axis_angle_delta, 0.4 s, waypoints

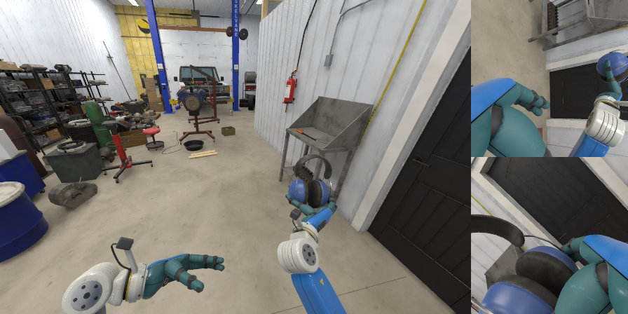R 567 -252 1178, 100 0 0, 0 -100 0, 96, tips 15 -23 117, 20 114 116, 3 113 121. L 341 57 1151, -23 -97 12, -72 25 64, 96, tips 15 12 123, 21 -106 124, 4 -106 125. Base. Head 0 27. Camera 143 -1 1545, 89 0 -45, 0 -100 0

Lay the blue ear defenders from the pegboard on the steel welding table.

right position: 0.0 0.0 0.0; rotation: -0.97 -0.18 -0.13 0.1; thumb: 0.0 2.5 0.7; index: 0.0 -1.3 0.3; middle: 0.1 -1.9 0.3
left position: 0.0 0.0 0.0
base: 6.3 1.9 -2.0
